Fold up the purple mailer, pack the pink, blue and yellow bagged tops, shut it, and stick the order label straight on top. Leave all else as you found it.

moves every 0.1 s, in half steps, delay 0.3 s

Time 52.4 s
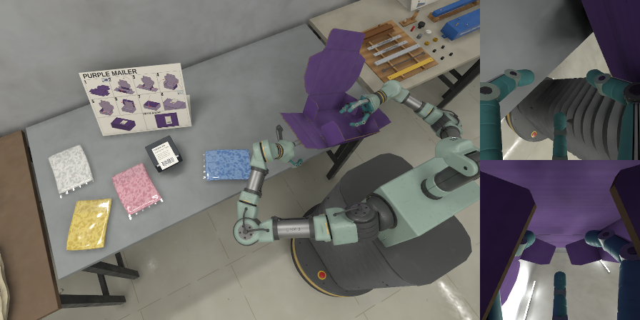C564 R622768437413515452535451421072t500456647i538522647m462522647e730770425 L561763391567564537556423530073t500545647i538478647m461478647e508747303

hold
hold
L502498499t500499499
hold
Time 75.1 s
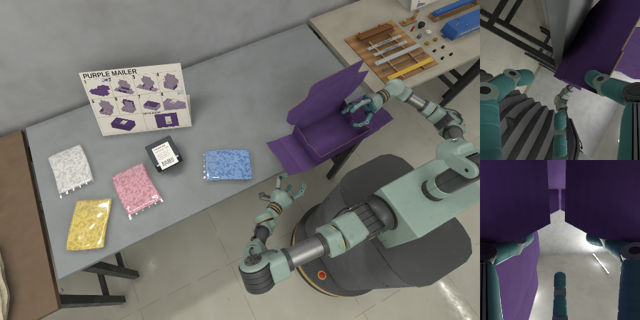C564 R624765435415517451535450421074t500455647i539523647m462522647e732768426 L557781364559527576448441562072t500543647i539478646m461478647e513716270

Lt500502500
Lt500502500
L502494506501506504500e497494510
L505478519507520520500t500502500
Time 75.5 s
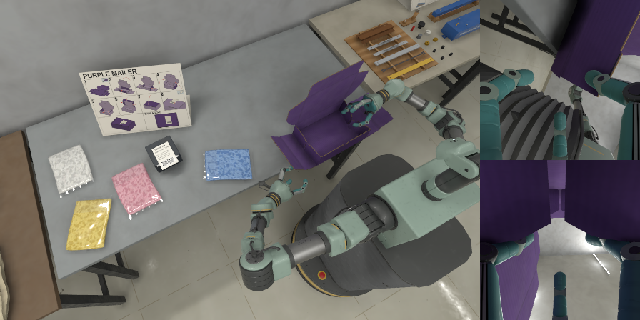C564 R624765435415517451535450421072t500456647i538522646m462522647e732768426 L558777366563532571459436565073t500544647i539478646m461478647e513714271

L508462534512534536500e490468543
Ri520493498 L513458543518542547500t500502500e488456560
L512462546520544550500
L513466548523544550500
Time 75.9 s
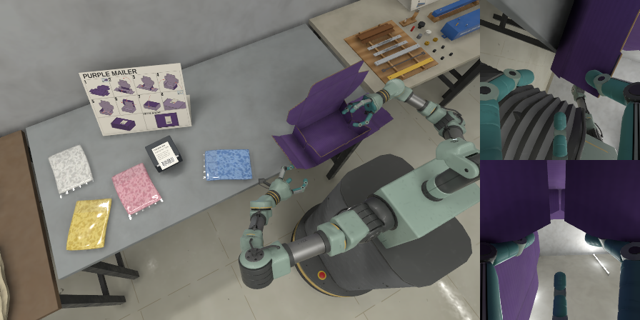C564 R624765435415517451535450421072t500456646i538522646m462522647e732768426 L558774369567538564477428566073t500544646i539478646m461478647e512712274

Rt500493500 L513466550523544550500
L522468559523546547500
L531470567522546546500
Ri520493498 L538472574523548543500
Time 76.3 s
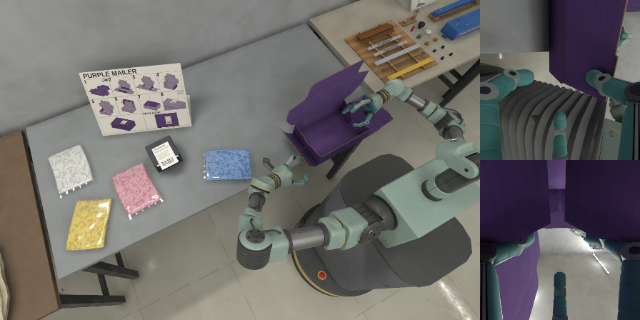C564 R624765435415517451535450421072t500456646i538522647m462522647e732768426 L560769376569550552514420558073t500544646i539478646m461478647e510701287

L536474568522542539500
L527482545514528525500t500501501
hold
Ri519493498
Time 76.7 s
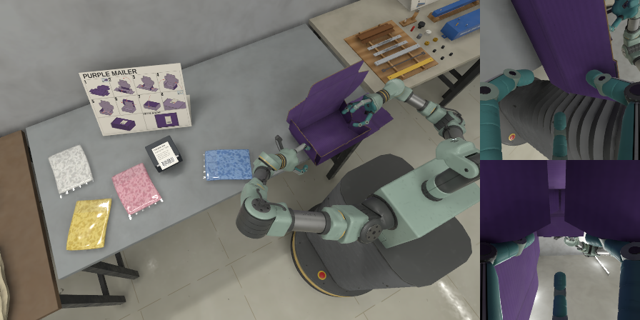C564 R624765435415517451535450421072t500456647i538522647m462522647e732768426 L566764387568562540550422537073t500545646i539478646m461478647e512689307

hold
hold
L504498502500500500500
hold
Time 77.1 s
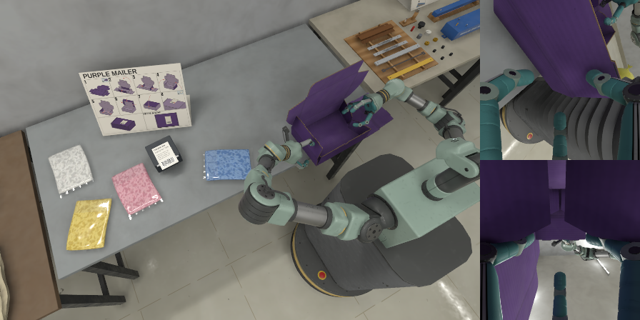C564 R624765435415517451535450421073t500456647i539522647m462522647e732768426 L567763389567564538556423532073t500545647i539478646m461478647e513687310

Lt500501500e495510496
L501500502e490522490
Le486532485
L499500498499498498500e485536481
Rt500493500 L489508478493484488500e484546452
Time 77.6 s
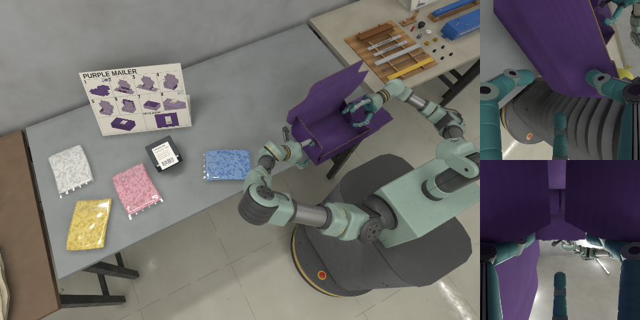C564 R624765435415517451535450421073t500456647i539522647m462522647e732767426 L567763389567564538556423532073t500544647i539478646m461478647e513689309

Ri518493498 L478516454484468472500e483558415
L468524434478456461500
L466526433476452455500t500500499
L475528441478454454500
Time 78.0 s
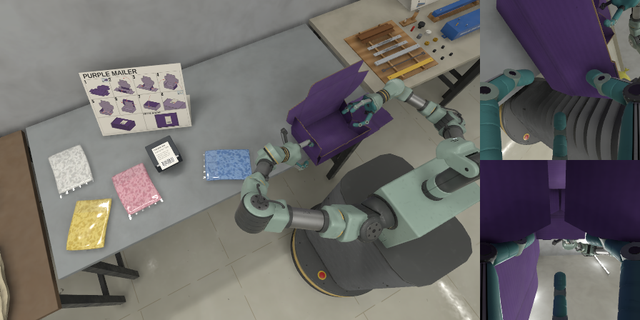C564 R624765435415517451535450421073t500456647i539522647m462522647e732767426 L565765386568561542547421539073t500545647i539478646m461478647e510697301

L485528451477456453500
Rt500493499 L493524465480464460500
L498518474483472468500e515556441
L500516480488478474500e514528462
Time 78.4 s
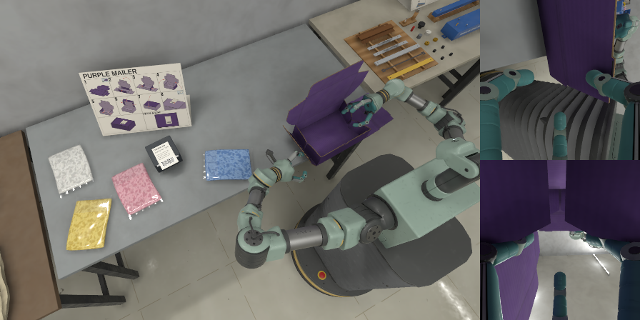C564 R624765435415517451535450421073t500455647i539522647m462522647e732767426 L560769375569548554509420559073t500544646i539478646m461478647e510712280

Rt500493500 L500516480488478474500
L497522477487474470500
L494530472486468465500
L495520484491480479500
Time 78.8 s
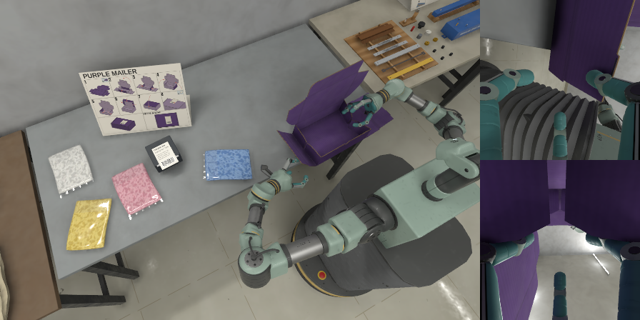C564 R624765435415517451535450421073t500456646i538522647m462522647e732768426 L559773370568539562483426565073t500545646i539478646m461478647e512719271

Ri518493498 L502496506502506506500
Rt500494500 L508474524509526528500
L509472528511530532500
Re495522486 L507478525511524527500t500500501e498560501
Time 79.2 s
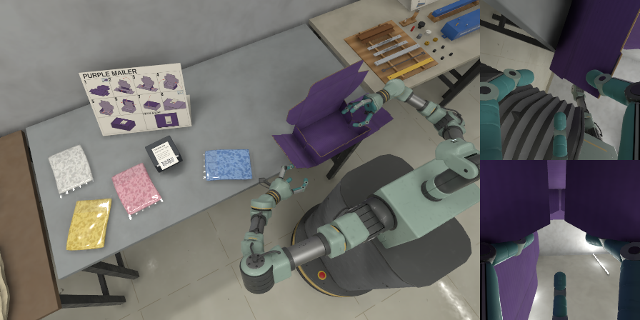C564 R624765435414517451535450421073t500455646i538522647m462522647e732768426 L558775367565534568467432566073t500545646i539478646m461478647e513718269

L505484524511520524500
Rt500494500i518493497 L504484525509520526500
L503484528511524532500
L505480534514528535500
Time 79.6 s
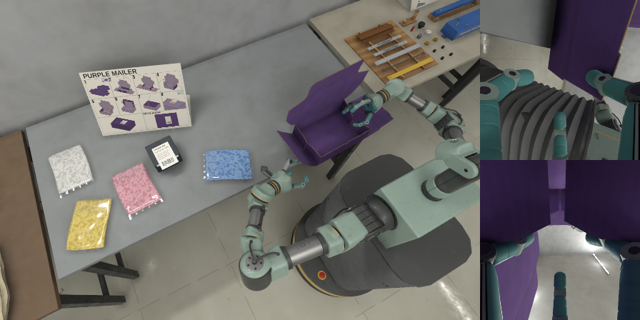C564 R624765435414517451535450421073t500455647i538522647m462522647e732768426 L560771371570541559491424564073t500544647i539478646m461478647e513727270

L511478542516532538500
L521476551519536538500
L529474561521542541500
Ri519494498 L536472571523546543500
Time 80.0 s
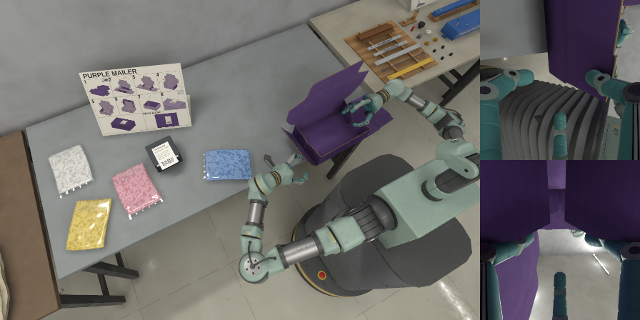C564 R624765435415517451535450421072t500455647i537521646m462522647e732768426 L560768376570550551517419557073t500544647i539478646m461478647e512745277

Rt500495500 L540478573520542540500
L547498565512528526500
Ri520494499 L551520554
Rt500494500 L553534547
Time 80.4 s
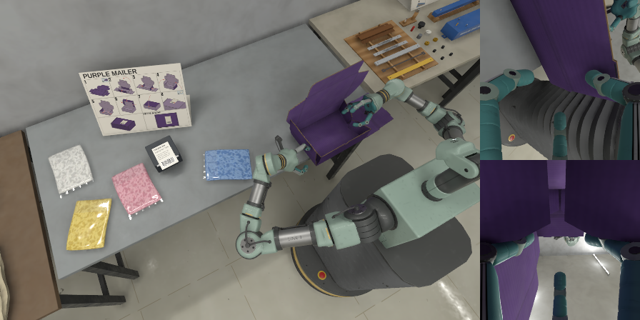C564 R624765435415517451535450421072t500456647i537522646m462522647e732768426 L566764387568562540550421537073t500544647i539478646m461478647e510753301

L550536543498500504500
L536528538492500516500t500501500
Rt500494500 L524520532483500530500
L513514528476498541500
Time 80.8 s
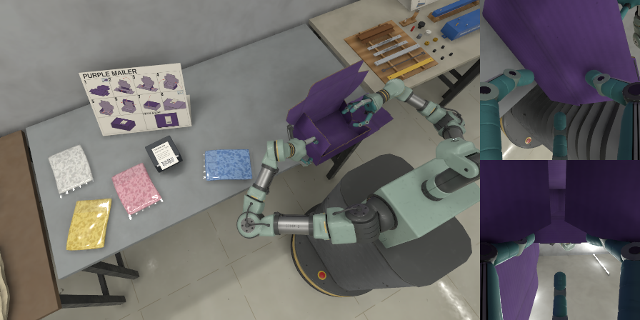C564 R624765435415518451535450421073t500456647i539523647m462522647e732768426 L575769396567564538556423532073t500544647i539478646m461478647e512758314

Ri518492498 L508514524474498545500
Ri517492498 L504514522473498548500
L503514520473498548500
Rt500494499 L502514519472498549500
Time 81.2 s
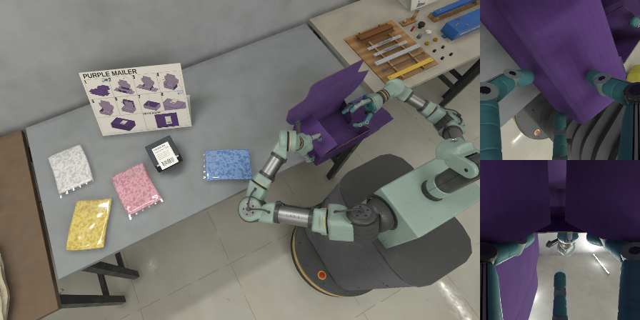C564 R624765435415517451535450421073t500456647i539523647m462522647e732768426 L577773401552581529570441540074t500545647i539478646m461478647e513752329

L502518519472498549500
Ri517492497 L500526520472498549500t500499500
Rt500493500 L497536522474498545500
L490542520478498537500
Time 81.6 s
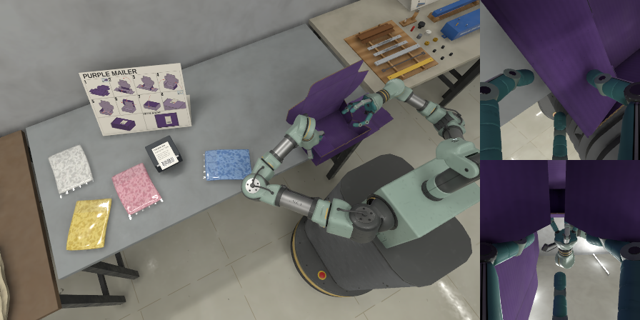C564 R624765435415517451535450421073t500456646i539522647m462522647e732768426 L577775403526595515583470547074t500545646i539478646m461478647e516740346

L482546513485498526500
L477544503491500514500t500498500
L478538497
L484524495
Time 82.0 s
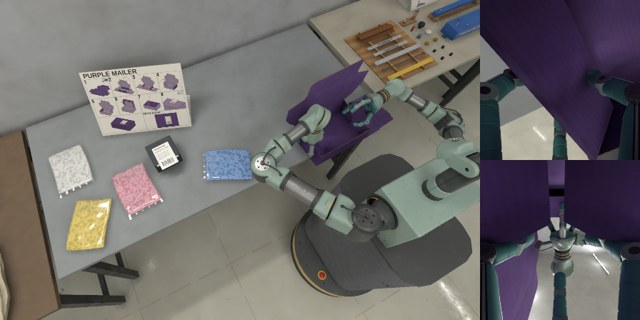C564 R625765436415517451535450421072t500456646i537521646m462522647e732768426 L576782407503600502587496549074t500545646i539478646m461478647e523733359

Ri519494498
hold
Ri520494499
hold
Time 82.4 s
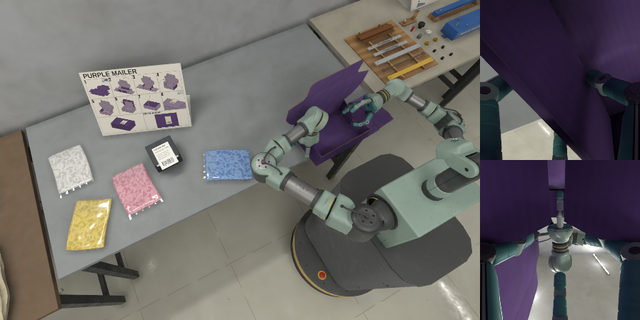C564 R625765435415517451535450421072t500456646i537522646m462522647e732768426 L572787406501600500587499549074t500545646i539478646m461478647e522735357

Lt500499500i496502500m505503499
Lt500500501
Lt500500501i496502500
Rt500493501 Lt500499500i496502500m504502500
L500500500500500500500t500499499i496502500m504502500
L500500500502500499500i496502500
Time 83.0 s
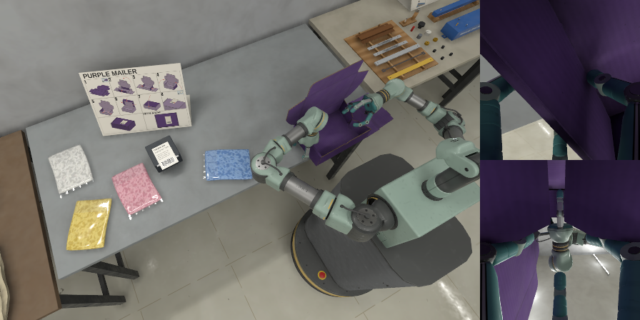C564 R624765435414517451535450421073t500456646i539522647m462522647e732768426 L572787406501600500587499549069t500546647i536480646m465480646e522735357

Li496502500m504502500
Rt500495499i518492497 L498498501t500499500i496502500m504502500
L498498501499500498500t500499500i496502500m503502500
Li496502500m503502500
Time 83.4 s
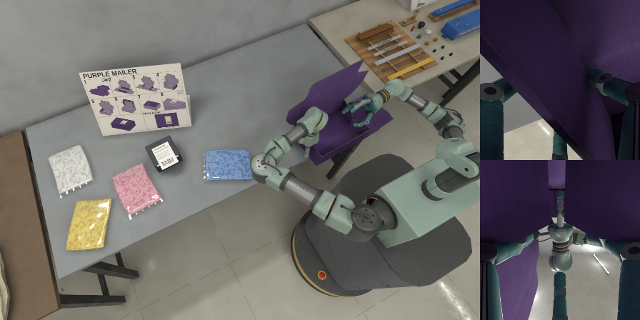C564 R625765436415517451535450421074t500454647i539523647m462522647e732768426 L572787406501600501587499549064t500547646i532482646m469482646e522735357

L500500500500500497500t500499500i496502500m503502500
Lt500499500i496502500m503502500
Li496502500m503502500
Lt500499500i496502500m503502500
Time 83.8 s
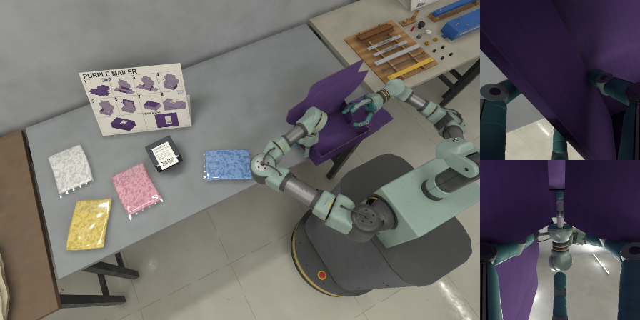C564 R625765436415517451535450421072t500456647i538522647m462522647e732768426 L572787406502600501587498549058t500548647i527484646m473484646e522735357

L498498501502500499500i496503500m503502500
Li496503500m503502500
Lt500499500i496503500m503502500
Lt500499500i496502500m503502500
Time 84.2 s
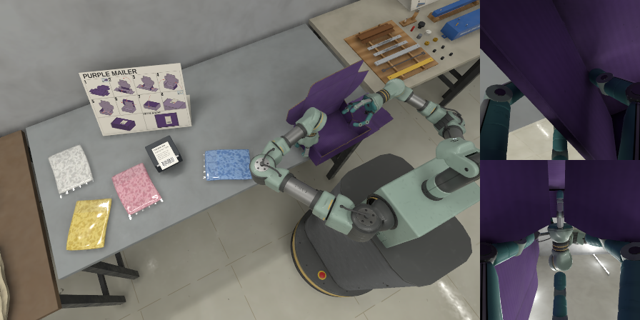C564 R625765436415517451535450421072t500456647i538522646m462522647e732768426 L572787406503600502587497549052t500548647i523487646m477486646e521735356

Ri520493498 L500500500500500497500i496502500m503502500
Lt500499500i496502500m503502500
Li496502500m503502500
Lt500499500i496502500m504502501
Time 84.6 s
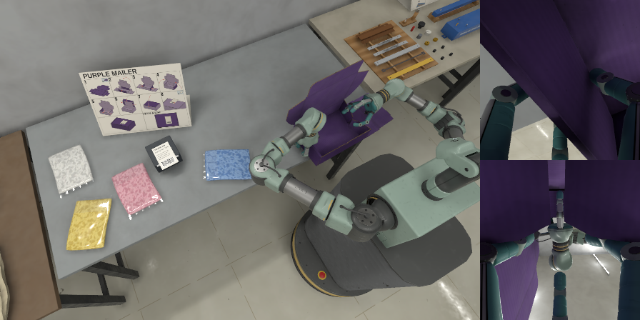C564 R625765436415517451535450421072t500456647i538522646m462522647e732768426 L572787406503600502587496549046t500549647i518490646m480489646e521736355

Li496502500
L500498500502500499500i496503500m504502500
Lt500499500i496503500m505503500
Li496503500m505503500
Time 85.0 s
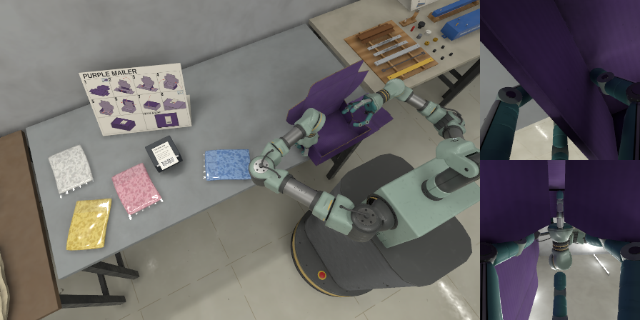C564 R625765436415517451535450421072t500456647i538522647m462522647e732768426 L572787406505600503587495549040t500549647i514492647m484491647e521736355

Lt500499500i495502500m505503500
L500500500500500497500t500500499i495502500m505503500
Li495503500m505503500
Lm505503500
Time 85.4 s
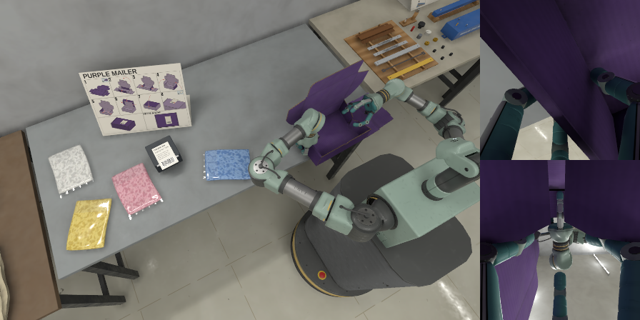C564 R624765436415517451535450421072t500456647i538522647m462522647e732768426 L572787406505600503587494549033t500550647i509495647m489494647e520736354

Lt500495500i495503497m505503497
L500498503t500486499i486508489m515508489
Lt500476496i476513480m524513480
Lt500474494i472514475m528514476
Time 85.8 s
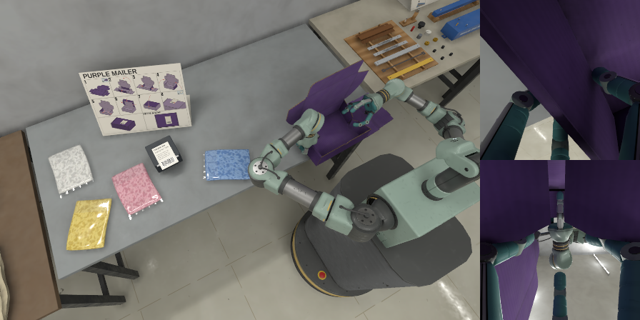C564 R624765436415517451535450421072t500456647i538522647m462522647e732768426 L572787406506600504587493549029t500552646i506497648m493497648e520737354

Lt500482495i473512477
L504496502t500485495i468514475m532513476
Lt500489497i468513476m533512476
Ri519492498 Lm534512476
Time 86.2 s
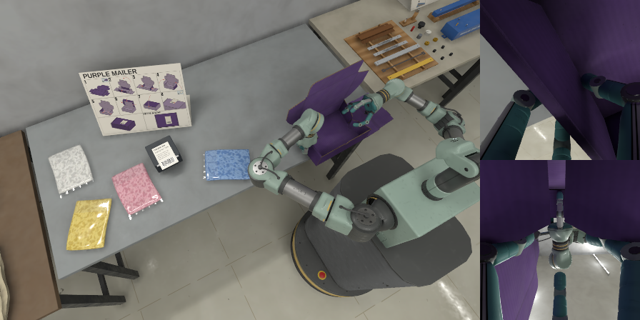C564 R624765435415518451535450421073t500456647i539522647m462522647e732768426 L571787405506600503587493550012t500530643i504503644m494503644e520737354

Lt500489497i468512474m534512474
Li467512473
Lt500488495m534512472
Ri518492498 Lt500488495
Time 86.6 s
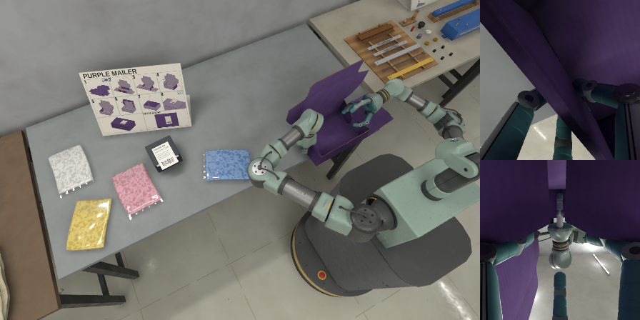C564 R624765435415518451535450421073t500455647i539523647m462522647e732768426 L571787405506600503587493550009t500525643i504504646m495504647e520737354

Ri518491498
hold
R501504502 L506500505
R500462500t500494499 L505504504
R496430491509496516500i516492498 L505510504
R485412471527492525500i509493498 L506512501
R471430449551486534500t500504501i490503501 L502516496
R459466433570484540500t500506501i486506502 L502520496
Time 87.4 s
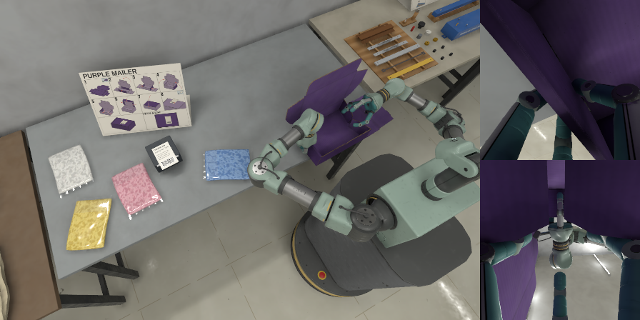C564 R624763436415517451535450421083t500450646i552515646m462522647e732766427 L572787406506600503587493549010t500525643i504505646m495505647e520737354

R452494426582480546500i486506502 L502522496
R452508423585480546500i491505500 Lt500487494
R451510422588480546500 Lt500487495
R451510422588480546500
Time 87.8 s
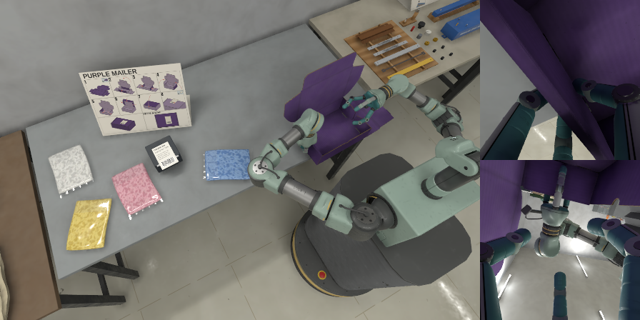C564 R619752427415516449549486414077t500454647i545518647m462522647e727767429 L572788406506600504587492549010t500525643i504505646m495505647e520737354

R451508422588480546500i499501500
R452508423587480545500
R452508423588480546500
R451508422588480546500
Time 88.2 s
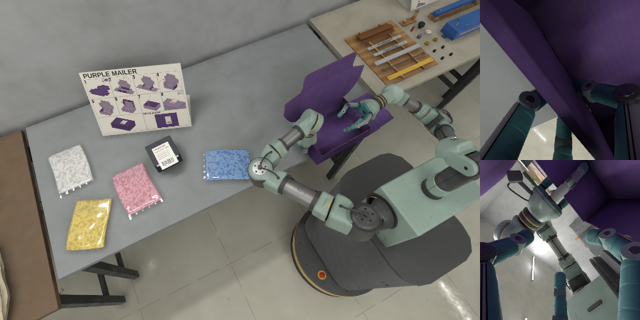C564 R610754413417520448555546430073t500455647i539521646m462522647e720772429 L572788406507600505587492549010t500525643i504505646m495505647e520737353

R449510423587480545500
R448510421584480544500
R445514431567484535500
R442520446540490523500
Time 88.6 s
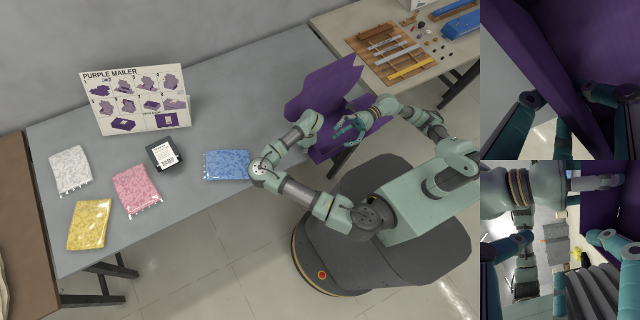C564 R601756399417524450541588474073t500455647i538522646m462522647e711774431 L572788406507600505587492549010t500525643i504505646m495505647e520737353

R442526464516496508500
R445528471
R461528479
R479524489
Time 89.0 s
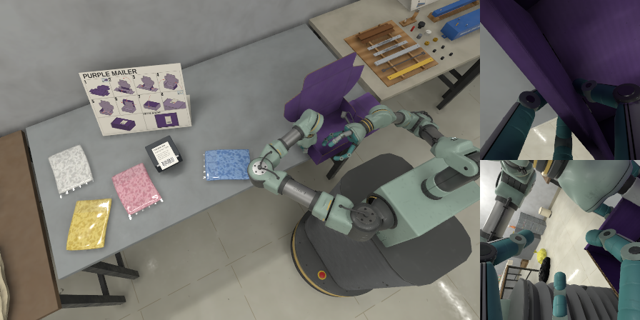C564 R591759388416526452523597512073t500455647i538522646m462522647e699776431 L572788406507600505587492549010t500525643i504505646m495505647e520737353

R495524496
R500526500i500503500
R500530500i501506501
R500532500i502511501
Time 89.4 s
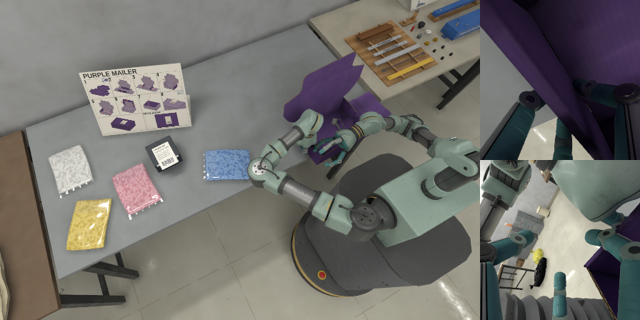C564 R585764385416526452522597513071t500455647i538518646m462522647e695779429 L572788406507600505587492549010t500525643i504505646m495505647e520737353

R500530497i503515502
Ri504519502
Ri505523502
R494520495i505526502
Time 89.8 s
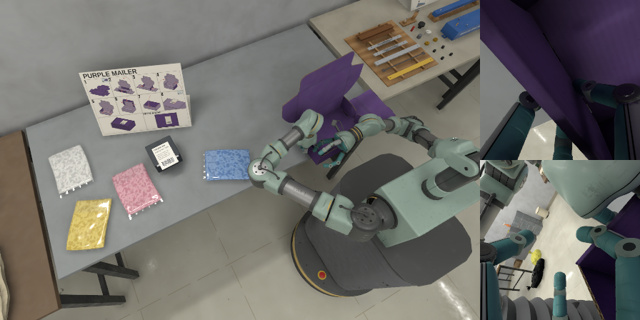C564 R585767385416526453521596515068t500455647i536507645m462522647e696780428 L572788406506600505587492549010t500525643i504505646m495505647e520738353

Ri506529502
Ri507531502
Ri508533501
Ri509535501
